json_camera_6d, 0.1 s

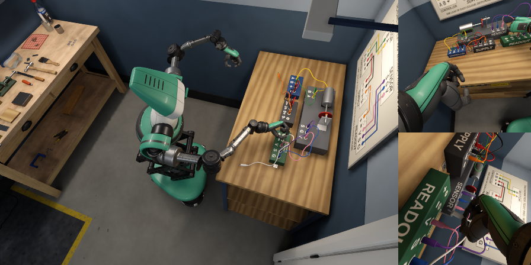R 505 22 1350, 76 65 -8, 64 -71 29, 0, tips 17 37 106, 19 53 108, 7 44 66, -10 41 59, -22 41 54. L 212 -410 1504, 7 76 65, -100 0 10, 9, tips 18 -30 107, 18 -64 108, 6 -44 75, -10 -40 66, -21 -39 59. Base. Camera 1347, -11 -49 -86
{"right": {"position": [0.505, 0.022, 1.350], "rotation": [-0.131, 0.271, 0.954, 0.641, -0.710, 0.290], "gripper": 0.000, "thumb": [0.017, 0.037, 0.106], "index": [0.019, 0.053, 0.108], "middle": [0.007, 0.044, 0.066], "ring": [-0.010, 0.041, 0.059], "little": [-0.022, 0.041, 0.054]}, "left": {"position": [0.212, -0.410, 1.504], "rotation": [-0.072, 0.653, -0.754, -0.995, 0.004, 0.097], "gripper": 0.009, "thumb": [0.018, -0.030, 0.107], "index": [0.018, -0.064, 0.108], "middle": [0.006, -0.044, 0.075], "ring": [-0.010, -0.040, 0.066], "little": [-0.021, -0.039, 0.059]}, "base": [0.000, 0.000, 0.000]}

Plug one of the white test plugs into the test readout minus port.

{"right": {"position": [0.506, 0.023, 1.351], "rotation": [-0.120, 0.279, 0.953, 0.641, -0.711, 0.289], "gripper": 0.000, "thumb": [0.018, 0.042, 0.104], "index": [0.020, 0.049, 0.106], "middle": [0.007, 0.044, 0.066], "ring": [-0.010, 0.041, 0.059], "little": [-0.021, 0.041, 0.054]}, "left": {"position": [0.212, -0.410, 1.504], "rotation": [-0.072, 0.653, -0.754, -0.995, 0.004, 0.098], "gripper": 0.009, "thumb": [0.018, -0.029, 0.107], "index": [0.018, -0.064, 0.108], "middle": [0.006, -0.044, 0.075], "ring": [-0.010, -0.040, 0.066], "little": [-0.021, -0.039, 0.059]}, "base": [0.000, 0.000, 0.000]}
